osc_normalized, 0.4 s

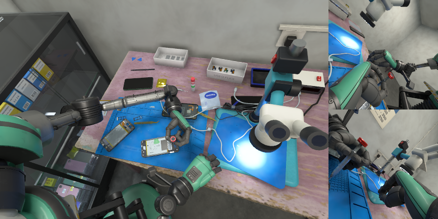R 495 46 49, 61 10 -79, 76 24 61, 0, tips 13 40 123, 21 48 125, 4 50 125, -12 51 122, -28 53 109. L 409 147 86, -81 -57 -13, -58 82 3, 0, tips 19 -38 106, 19 -54 107, 7 -45 63, -10 -43 56, -22 -41 51. Camera 362 -77 694, 13 52 -84, 88 -45 -15

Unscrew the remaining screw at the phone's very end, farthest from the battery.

[0.000, 0.000, 0.000, 0.000, 0.000, 0.000, 1.00, 0.000, 0.000, 0.000, 0.000, 0.000, 0.000, 0.000, 0.000, 0.000, 0.000, 0.000, 0.000, 0.000, 0.000, 0.000, 0.007, -0.011, -0.005, 0.000, 0.000, 0.000, 1.00, 0.000, 0.000, 0.000, 0.000, 0.000, 0.000, 0.000, 0.000, 0.000, 0.000, 0.000, 0.000, 0.000, 0.000, 0.000]
